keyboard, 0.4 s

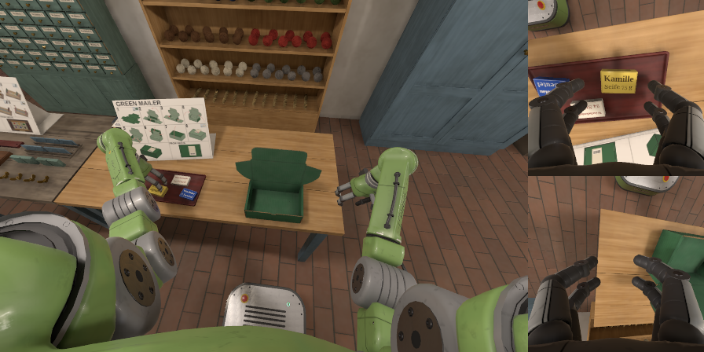R 318 650 342, -13 99 10, -99 -13 -7, 50, tips 18 -33 146, 18 33 147, -18 33 147, -18 -33 147. L -494 721 459, 0 100 0, -96 0 27, 90, tips 18 53 147, 18 -53 146, -18 -53 147, -18 53 147. Base. Camera 809, 0 82 57, 100 0 0

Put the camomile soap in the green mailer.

R> x1 L> a1 f31
